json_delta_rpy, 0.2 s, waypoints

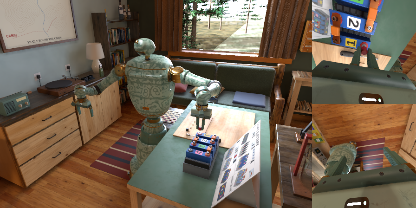R 374 -430 49, -9 0 -100, 0 -100 0, 110. L 474 497 165, 1 0 -100, -8 -100 0, 19. Base. Camera 1554 654 802, -85 -34 -41, -36 93 -2

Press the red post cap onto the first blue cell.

{"right": {"position": {"x": -0.1, "y": 0.0, "z": 0.1}, "rotation": {"roll": -0.1, "pitch": -0.1, "yaw": 0.0}}, "left": {"position": {"x": 0.5, "y": 0.0, "z": -5.0}, "rotation": {"roll": -0.1, "pitch": 0.0, "yaw": 0.0}, "grip": 0.00}}
